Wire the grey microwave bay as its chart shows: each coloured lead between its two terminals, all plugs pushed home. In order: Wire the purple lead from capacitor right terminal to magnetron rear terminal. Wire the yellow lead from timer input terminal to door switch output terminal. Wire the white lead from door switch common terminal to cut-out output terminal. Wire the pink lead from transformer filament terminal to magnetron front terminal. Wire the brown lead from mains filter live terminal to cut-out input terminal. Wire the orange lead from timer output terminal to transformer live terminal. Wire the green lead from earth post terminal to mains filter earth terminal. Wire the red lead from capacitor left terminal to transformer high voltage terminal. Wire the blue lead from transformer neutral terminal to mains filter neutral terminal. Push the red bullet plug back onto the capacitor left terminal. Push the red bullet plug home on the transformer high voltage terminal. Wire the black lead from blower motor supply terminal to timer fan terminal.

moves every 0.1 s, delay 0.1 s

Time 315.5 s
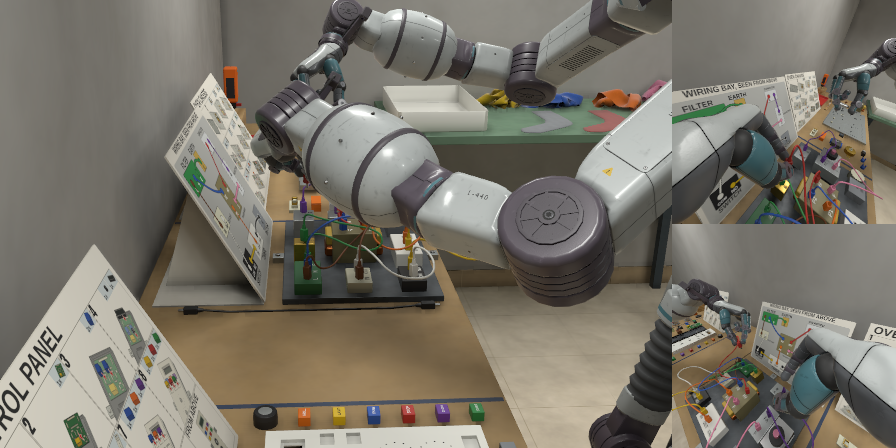C519 R496579651527582449412499453012t521536653i523581655m509555592e612567696 L488591585540572557579504439000t522455653i524427656m509445582e563576455

L496506539499500499500t501493498
L496507541498499499500e487496532
L496507541t501492498i501508498e488495532
L496508540499500500500t502491497i502510497m500500498e490497534
L497512539499500500500t502490497i502511497e492499535
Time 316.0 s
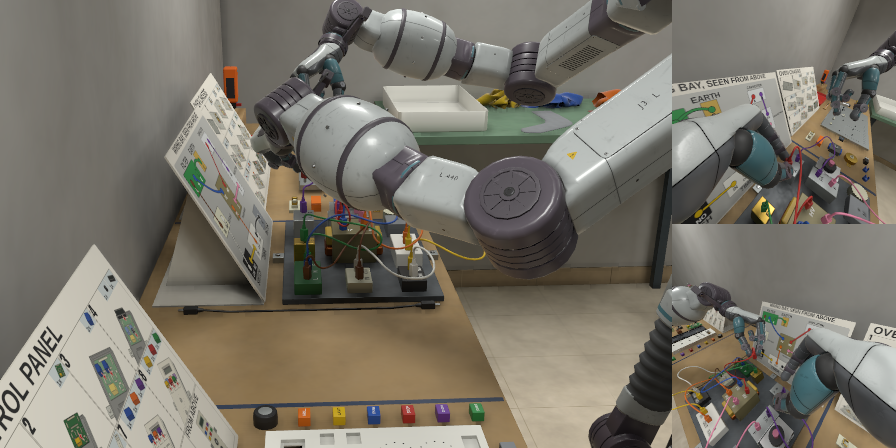C519 R496579651527582449412500453012t521536653i523581655m509555592e612567696 L485595608542573555579501439000t522455653i524427656m509445582e556574475

L498519537t502489497i502512496m500500498
L498524533500499500500t502488497i501513496m500500498
L499531525
L500535516i502512496
L500533507
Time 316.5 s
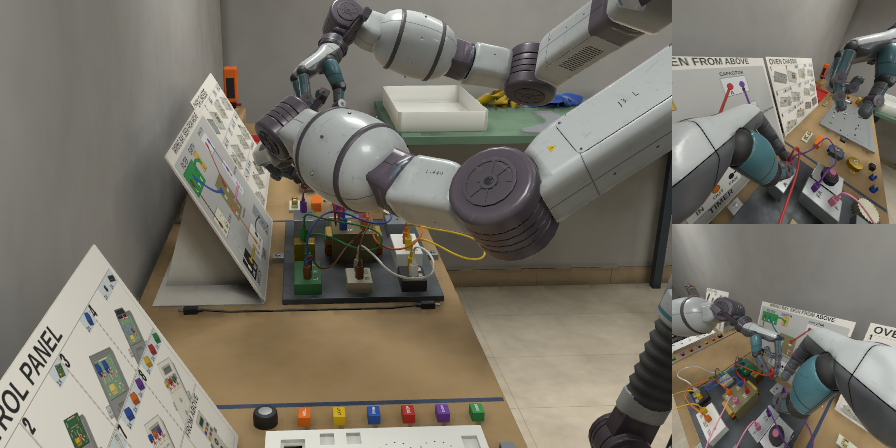C519 R496580651527582449412500453012t521536653i523581655m509555592e612567696 L485609623542572554579500439000t522454653i524427656m509445579e556577491

L500526502
L500515500t502490497i502511497
L500505500t502493498i501507498
Lt502494498i501506498m500500501
Lm500500502
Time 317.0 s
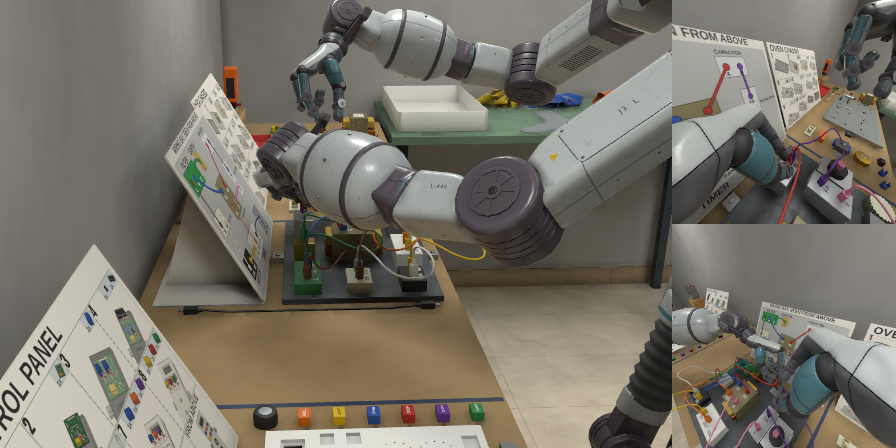C519 R496579651527582449412499453012t521536653i523581655m509555592e612567696 L484616624542573555579500439000t522455653i524427656m509445579e558580493

Lm500500503
hold
hold
hold
L498502499502500500500
L497504498504500499500t501492498i501509498
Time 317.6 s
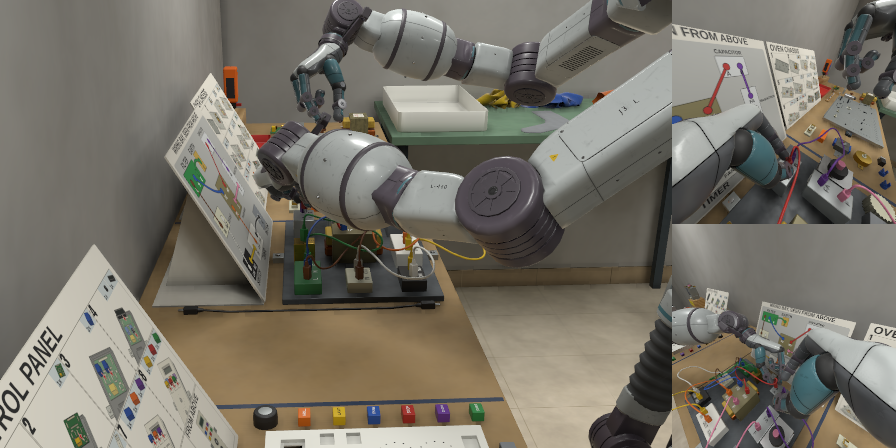C519 R496579651527582449412499453012t521536653i523581655m509555592e612567696 L484616624542572555579501439000t522455653i524427656m509445582e559580493

L498505499t501491498m500500499
L499503500i501510497m500500498
L500502500
L500504500
L500504500
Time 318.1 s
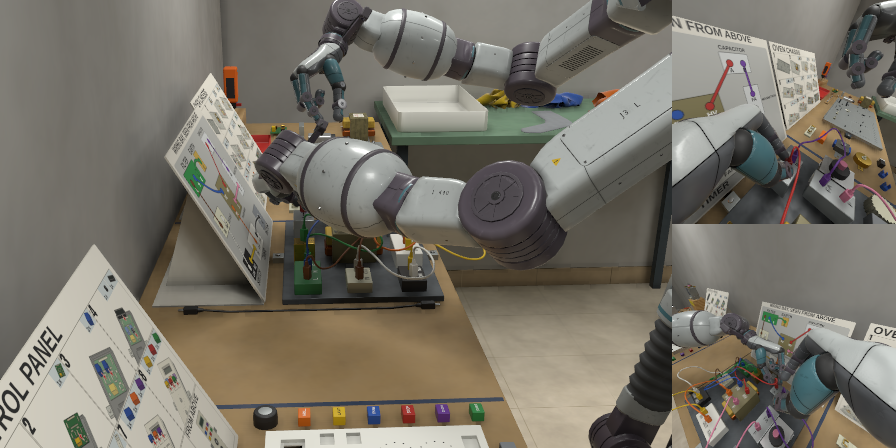C519 R496579651527582449412499453012t521536653i523581655m509555592e612567696 L484618623542570557579502439000t522455654i524427656m509445580e560581493

L500503500
L500503500
L500505500
L500506501t502489496i502511497m500500499
L501506501t502487496i502512497
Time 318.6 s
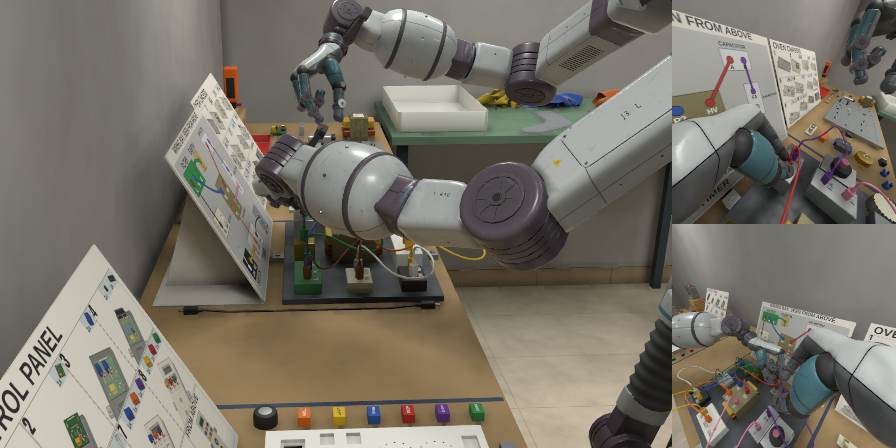C519 R496579651527582449412499453012t521536653i523581655m509555592e612567696 L483620623542570557579502439000t522455654i524428656m509445580e560582494

L501507501t501486495i502514495
L501508500t501485495i502516494
L501507501t501483495i503518494
L501505501t501483494
L501502500i503518494e498498499
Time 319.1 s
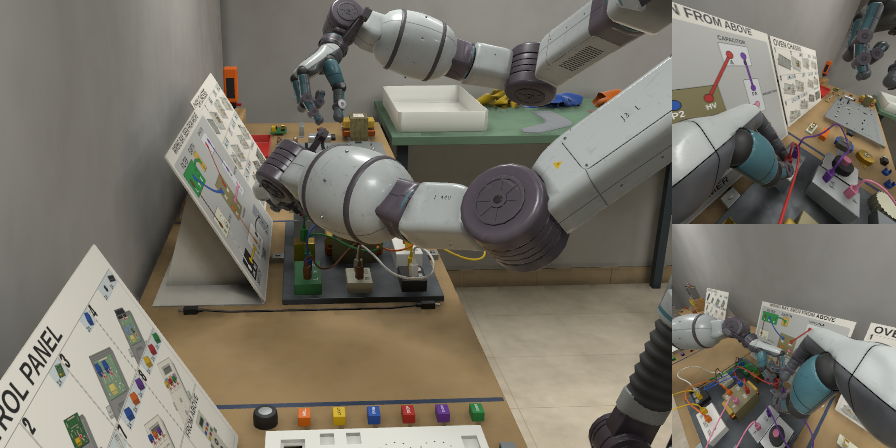C519 R496580651527582449412500453012t521536653i523581655m509555592e612567696 L484622624542570557579502439000t523454653i524428656m509445579e561583495

L500500500
hold
L500500500t501486495i503516495
Lt501484495i503517494
Lt501485495i502516495
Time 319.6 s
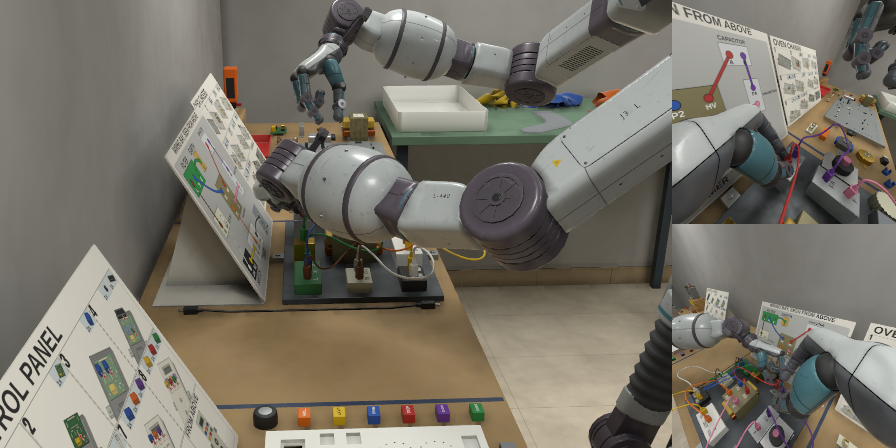C519 R496579651527582449412499453012t521536653i523581655m509555592e612567696 L484622624542570557579502439000t523454653i524427656m509445579e560582494

Lt500490497i501510497
Lt500497499i500503499
Lt501500500i501500500
Lt500501500i501500500
Li500499500
Lt500501500
Lt500503500i499497500
L500498501t500506499i500495499m500500502
L501496502t499505500i499497499m500504505
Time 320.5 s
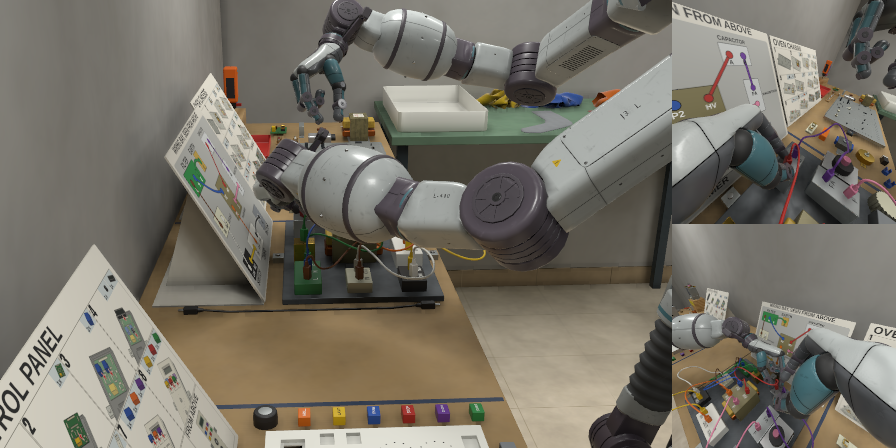C519 R496579651527582449412499453012t521536653i523581655m509555592e612567696 L484622624542570557579502439004t523458653i524423656m509445579e560582494

L501496502t499502500i500499499m500501509
Li500501500m500500505
Lm500500504
Li500501500m499500503
hold
Lm500500503
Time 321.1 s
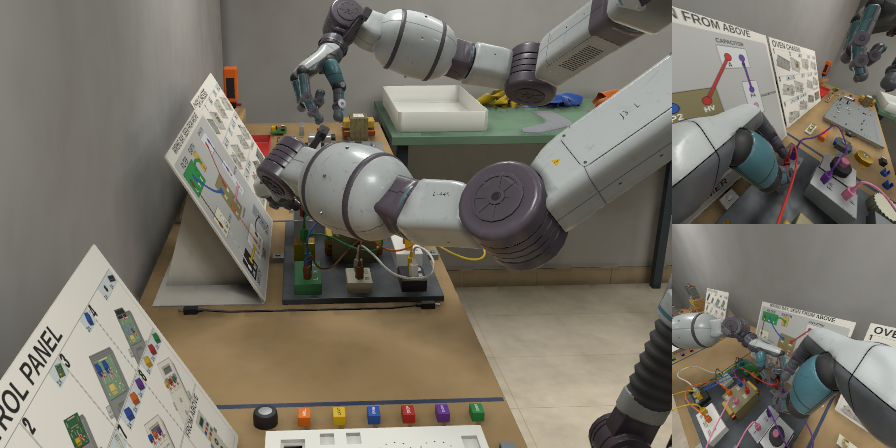C519 R496579651527582449412499453012t521536653i523581655m509555592e612567696 L484621624542570557579502439005t522461653i524423655m509447589e560582494

Lt499496500i500504500m500499504
Lt499495500i500505500
Lt500495500i501505500
Lt500495500i501506500
Lt500498499i500504499
Lt501492497i501509497m500500497
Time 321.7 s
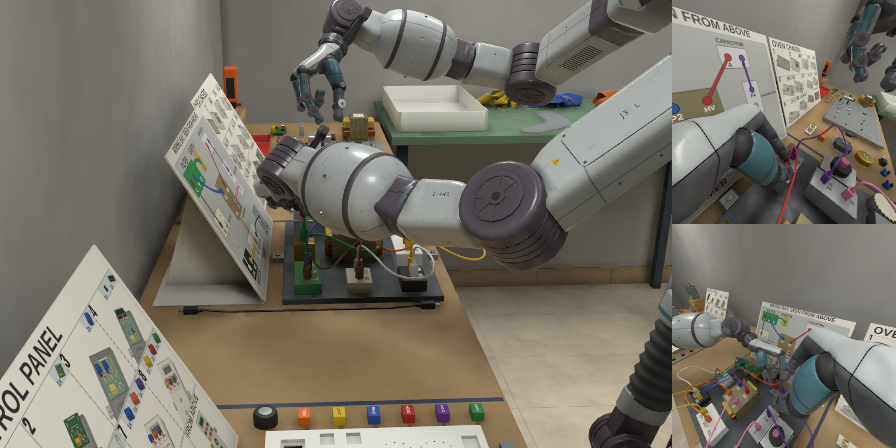C519 R496579651527582449412499453012t521536653i523581655m509555592e612567696 L484620624542570557579502439000t521456654i524427656m509446593e560582494

Lt502486495i503514494m500501496
Lt502483494i503516494
Lm500500496
Lm500500496
Lt502484495m500500496
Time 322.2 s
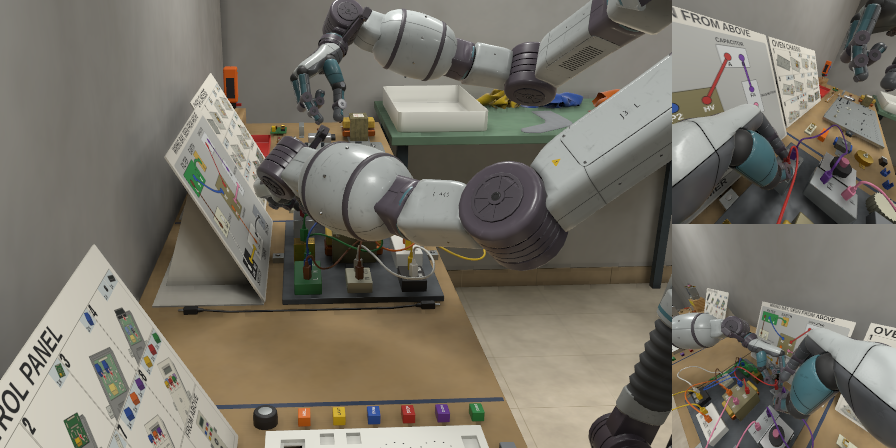C519 R496579651527582449412499453012t521536653i523581655m509555592e612567696 L484621624542570557579502439000t521455653i525429655m509446588e560582494

Lm500500496
hold
Lm500500496
hold
L499499499m500499497
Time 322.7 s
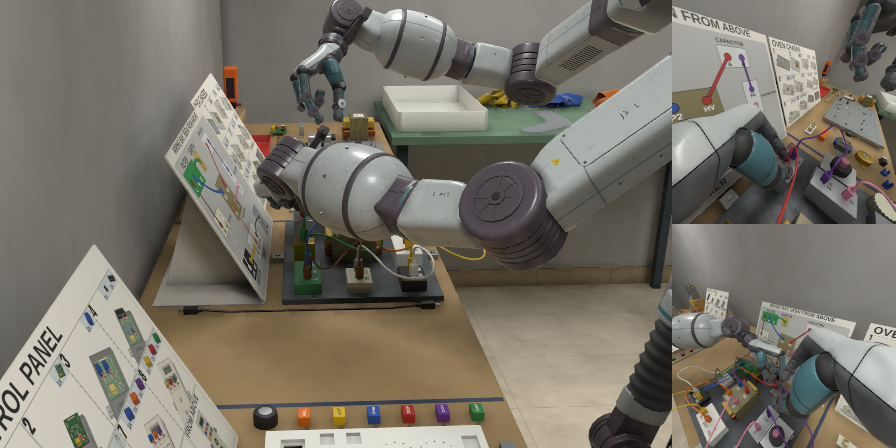C519 R496579651527582449412499453012t521536653i523581655m509555592e612567696 L484621624542570557579502439000t521455653i525429655m509446583e560582494

L499498499
hold
Lm500499499
hold
L500499500499500500500
L500499501497500501500
